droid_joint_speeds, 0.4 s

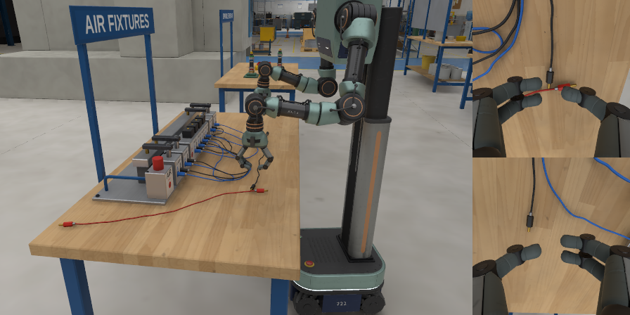R joints -11 -3 122 -6 -107 -9, 366 -239 93, 8 -5 -100, 99 11 8, 23, tips 0 -21 130, 12 19 131, -12 20 131. L joints 5 26 95 26 -99 -14, 440 381 60, 0 0 -100, -96 28 0, 23, tips 0 21 130, 12 -19 131, -12 -19 130. Torso joints 821. Base. Camera 534 1594 584, -2 -93 -37, -100 3 -1

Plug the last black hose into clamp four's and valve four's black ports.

[-0.19, -0.04, -0.04, 0.06, 0.07, 0.61, 0.81, 0.000, 0.000, 0.000, 0.000, 0.000, 0.000, 0.000, 0.000, 0.000, 0.00, 0.00, 0.00, 0.00, 0.00, 0.00, 0.81, 0.000, 0.000, 0.000, 0.000, 0.000, 0.000, 0.000, 0.000, 0.000, 0.000, 0.000, 0.000, 0.000]
